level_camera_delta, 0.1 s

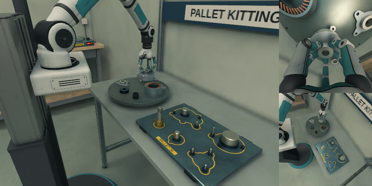R 49 406 1168, 0 100 -1, -35 1 94, 39, tips 0 -26 146, 26 -8 146, 16 22 146, -16 23 146, -25 -8 146. Base. Camera 497, 0 44 90, 100 0 0

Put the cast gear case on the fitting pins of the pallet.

R501496499501502500485t500526485i466509478m479470477r520471478l532512478
